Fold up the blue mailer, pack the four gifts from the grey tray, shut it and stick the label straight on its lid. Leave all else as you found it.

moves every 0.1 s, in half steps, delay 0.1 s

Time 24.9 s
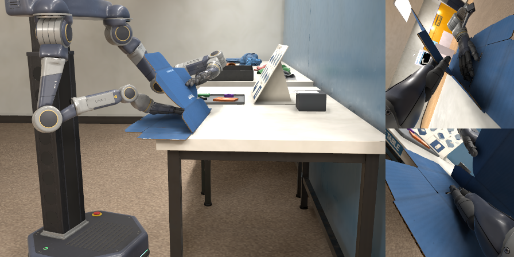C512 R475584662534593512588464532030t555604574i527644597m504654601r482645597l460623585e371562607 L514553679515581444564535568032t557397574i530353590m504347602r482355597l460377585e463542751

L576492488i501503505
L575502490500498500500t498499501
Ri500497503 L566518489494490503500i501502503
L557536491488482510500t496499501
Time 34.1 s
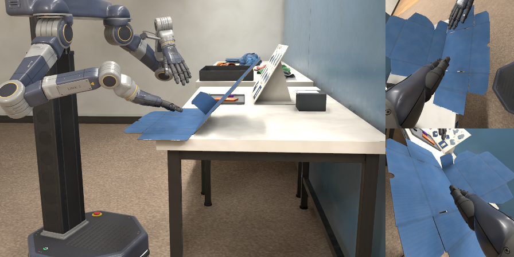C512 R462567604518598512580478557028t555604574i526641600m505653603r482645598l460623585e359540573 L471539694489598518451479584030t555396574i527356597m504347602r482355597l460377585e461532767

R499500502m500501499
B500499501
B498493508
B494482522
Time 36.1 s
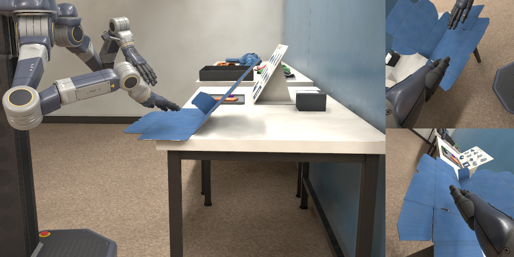C512 R464567600511598518548479585029t555604574i526641600m505654602r482645598l460623585e383540528 L432539685483598512419479555030t555396574i527356597m504347602r482355597l460377585e393533747

hold
hold
R499500493 L504502497500502500500
R503502456500504500500 L525510474502512501500e526470511
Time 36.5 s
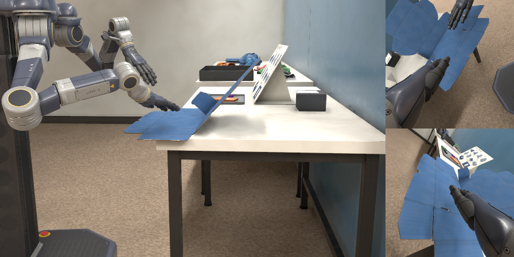C512 R464567600511598518548479585029t555604574i526641600m505654602r482645598l460623585e383540528 L433539685483598512420479556030t555396574i527356597m504347602r482355597l460377585e393532746

R506504415500508500500 L550520452502524501500e548442516
R507506395500510500500 L565526441502528501500e563452497
R508508394499508502500 L567528440502528501500e568476473
R511508397499508502500 L568526439502530501500
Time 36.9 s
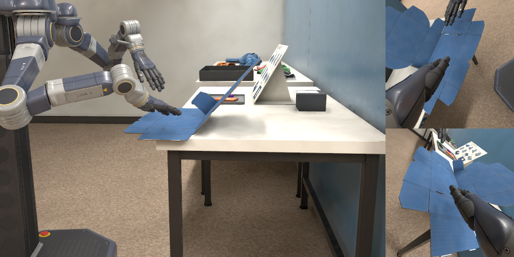C512 R466569579512598518553479582029t555604574i526641600m505654602r482645598l460623585e375538526 L446545674484597517432476570030t555396574i527356597m504347602r482355597l460377585e406523745

R519510404500508500500 L568526439500530500500
R546516420 L569526437500530500500
R574522444e573478486 L568528439500528500500e558500440
R594526470499496502500 L564542447500524500500
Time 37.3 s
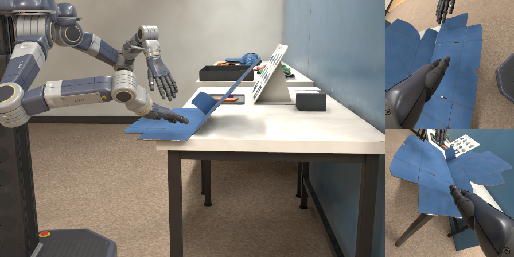C512 R476572562512598518556478580029t555604574i526642600m505654602r482645598l460623585e382535525 L461550660486597522450474582030t555396574i527356597m504347602r482355597l460377585e420521734

R602526486497494501500 L552558462500518500500
R602526495498494499500 L533566479
R595524495499496497500e604476525 L514566494499502497500
R557514498 L502560501
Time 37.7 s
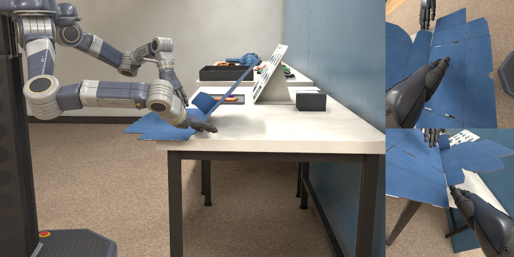C512 R498579559510598518553479582029t555604574i526642600m505654602r482645598l460623585e405530528 L470564655488596523457473586030t555396574i527356597m504347602r482355597l460377585e423526727

R518502500 L497548501
R499498502498500499500 L497526501
Lm501503503
R499502502 Lm501504505
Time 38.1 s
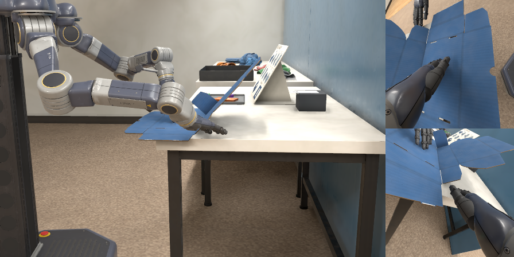C512 R500579559511598518552479583029t555604574i526642599m505654602r482645598l460623585e408529529 L470570655490597521456477587032t555396574i527356597m504343597r482355597l460377585e420530728

hold
Lm501506508
Lm500505507
R502496517500496500500 Lm500506508
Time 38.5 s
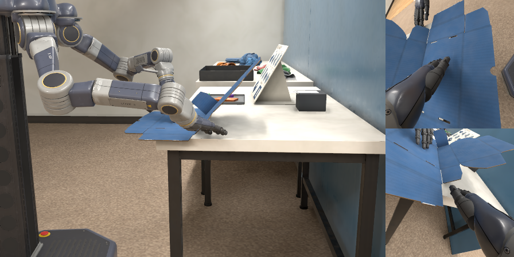C512 R500579559511598518552479583029t555604574i526642599m505654602r482645598l460623585e408530529 L470570655490597520456478587032t555396574i527356597m505343598r482355597l460377585e419530728

R508490549498488499500 Lm500508509
R501478550497480501500
R483466520495476502500 Lm500508508
R472458501494474503500i500501499
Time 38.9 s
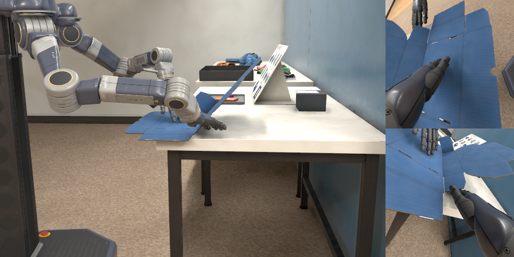C512 R500575567508598516541482589029t555604574i526642599m505654602r482645598l460623585e411527530 L470570655491598520456478587031t555396574i527356597m505344599r482355597l460377585e419530728

R471454508494470503500i501502497e517464489 Lm500508509
R472454524494476503500 Lm500507508
R465460541492492503500i501502496
R459470549492510503500i501503495 Lm500508509
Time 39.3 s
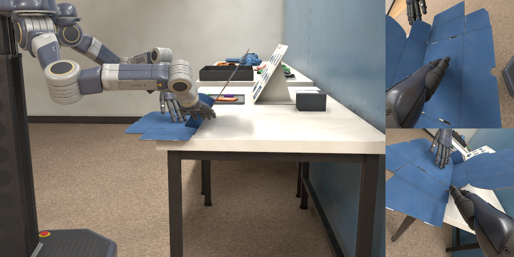C512 R493566571504599512528488595028t555604574i526640601m505654602r482645598l460623585e412522527 L470570654491598520456478587031t555396574i527356597m505344599r482355597l460377585e419530728

R454482548491524504500i501504494
R453494548491530504500i502504493 Lm500509510
R452502549493532505500i502504493e461502484
R458502550493534505500i502503494 Lm500510511
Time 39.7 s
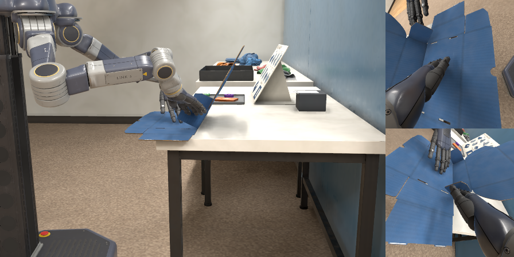C512 R483564581502600504547495588029t555604574i527642599m503653602r482645598l460623585e403524523 L470570654491598520456478587031t555396574i527356597m504345599r482355597l460377585e420530728

R465500550493534505500i500500499
R471498551494534503500 Lm501511511
R476498551495534504500i499500500m502500499 Lm501511512
R480498551495534506500i499500500
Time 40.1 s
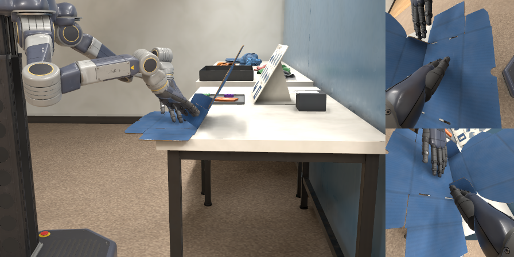C512 R476564591500600499569501573028t555604574i527640601m503653603r482645598l460623585e401523522 L470569654491598520456478587030t555396574i527356597m504345600r482355597l460377585e419530728

R485500551494536508500i500503496m502501499e536496512 Lm501512512
R489502551495536506500e544496519
R492504550496534507500e550500526 Lm501512512
R496504550496534507500m501500500 Lm501512512
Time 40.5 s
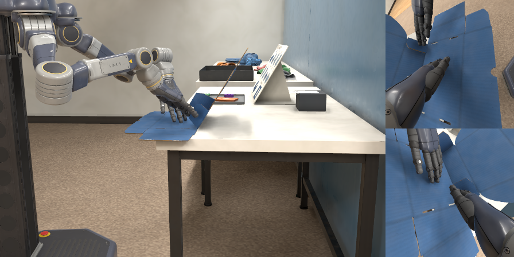C512 R474565601494600496585507552028t555604574i526640601m505654602r482645598l460623585e410523526 L470569654491598520456478587030t555396574i527356597m504346601r482355597l460377585e419530728

R500504547496536507500
R505506547496536507500 Lm501512513
R508508545496536507500 Lm500513513
R507508535498528504500
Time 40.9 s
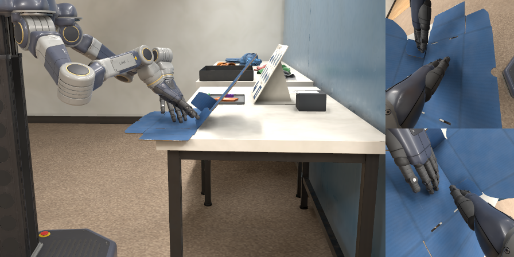C512 R474566611488599496596513527028t555604574i526640601m505654602r482645598l460623585e422525536 L470569654491598519456479587030t555396574i527356597m504346601r482355597l460377585e419530728

R504504518 Lm500512512
Lm500513513
hold
hold
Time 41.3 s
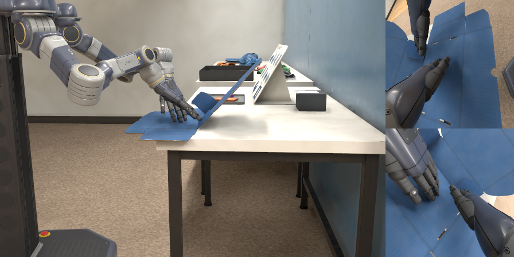C512 R475566614488599497597513521028t555604574i526640601m505653602r482645598l460623585e424525538 L470569654491598519456479587030t555396574i527356597m504346601r482355597l460377585e419530728

Rm499500500
hold
Lm501514513
hold
R497488489501494503500
R494468472501480503500e486476470 Lm501514513
R494454456500470500500e474466455
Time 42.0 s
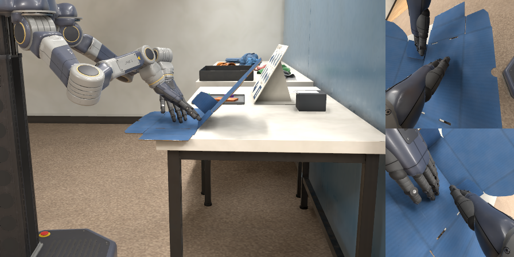C512 R474565612487599496596514525028t555604574i526640601m505653602r482645598l460623585e422523535 L470569654491598519456479587030t555396574i527356597m504346601r482355597l460377585e420530728

R492450446500468500500
R480452447501470498500
R461456453503476495500
R440464473505490491500 L495506504
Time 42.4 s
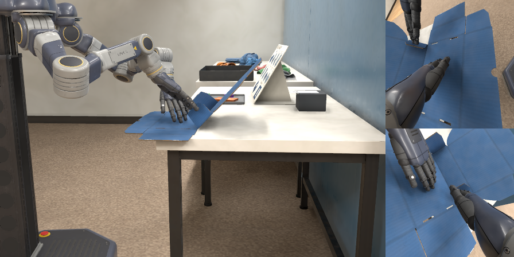C512 R472554600490599494588512546028t555604574i526640601m504653602r482645598l460623585e412519525 L470569654491598519456479587030t555396574i527356597m504347602r482355597l460377585e419530728

R418478502507506486500e438518477 L499496502
R406490521507516483500 L504474500506502505500
R404492529507518483500 L509446496501504503500m500512511
R426490525506514488500 L514432494492506498500m500503503e520468501
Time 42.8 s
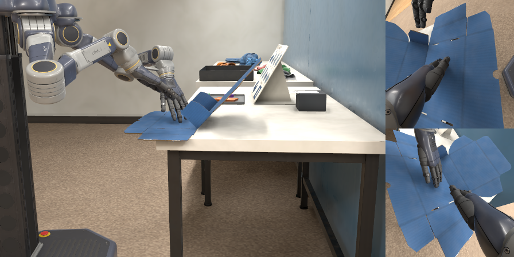C512 R454550601501600499591499542028t555604574i526641601m504653602r482645598l460623585e399525522 L471565654490597520457477587024t555396574i527356597m505358613r482355597l460377585e423527727

R464494513 L521442495481510493500m499493494
R490500502500502500500 L530456500476512490500m499490492
L531464501474512489500m499490491
L521472502480508492500m500493493
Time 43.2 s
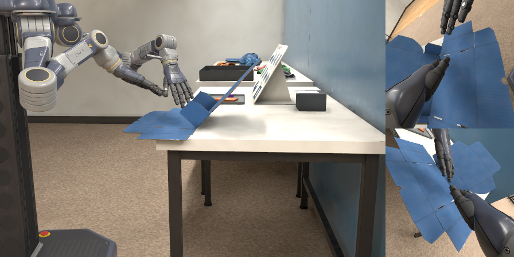C512 R447549603505600501592495538028t555604574i526641601m504653602r482645598l460623585e397526522 L477554652497600507463493593027t555396574i527356597m504351608r482355597l460377585e422526728

L508486502m500497496
Lm500498497
hold
hold
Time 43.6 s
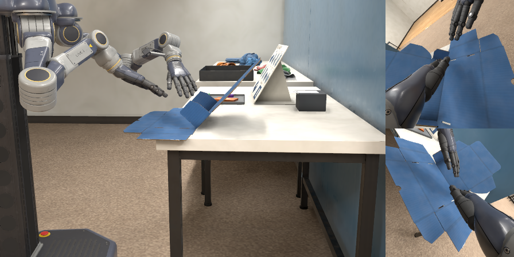C512 R447549603505600501592495538028t555604574i526641601m504653602r482645598l460623585e397526522 L479551652500600500465500594030t555396574i527356597m504347602r482355597l460377585e422526728

hold
R499498502
hold
R499500502
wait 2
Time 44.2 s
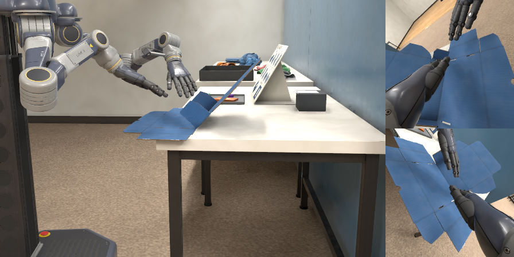C512 R448549603505600501592495538028t555604574i526641601m504653602r482645598l460623585e398526522 L479551652500600500465500594030t555396574i527356597m504346602r482355597l460377585e422526728

hold
B497503497
B488510487
B476521475
R490496506501500498500 B466530464
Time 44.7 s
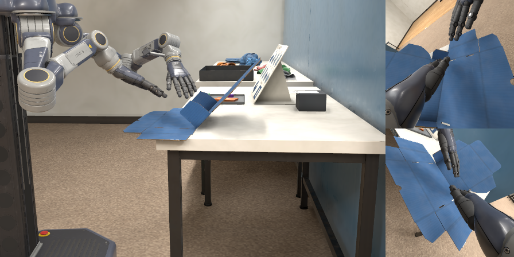C512 R444550603504600501593495535028t555604574i526641600m504653602r482645598l460623585e388526525 L477552651499600501467499595030t555396574i527356597m504346602r482355597l460377585e420526730

R489494508 B462535459
B462534460
B468529466
B478520476
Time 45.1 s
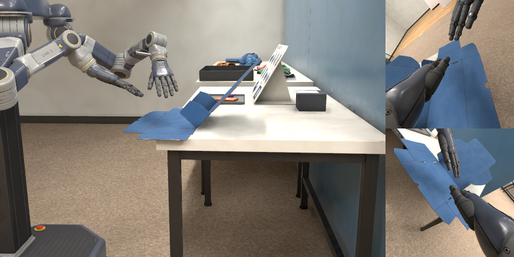C512 R421549608506600501597494524028t555604574i526641600m504653602r482645598l460623585e358527535 L460551651500600500479500598030t555396574i527356597m504346602r482355597l460377585e414526735

B490509489
L505502496500500500500
hold
hold
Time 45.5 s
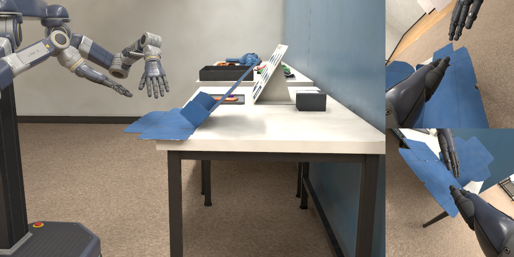C512 R417549608505600501598495521028t555604574i526641600m504653602r482645598l460623585e353527537 L457551651500600500482500598030t555396574i527356597m504346602r482355597l460377585e413526736

hold
hold
hold
hold
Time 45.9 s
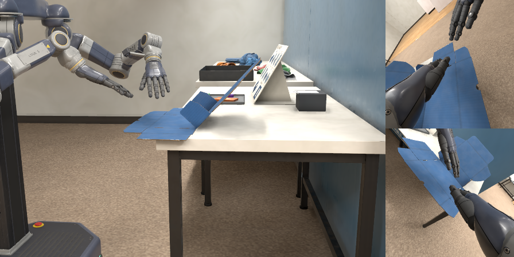C512 R417549608505600501598494521028t555604574i526641600m504653602r482645598l460623585e353527537 L457551651500600500482500598030t555396574i527356597m504346602r482355597l460377585e413526736

hold
hold
hold
Lt509506503i499504504m500502502r500500501
Lt522529518i497515514m500511510r501504505l500501502
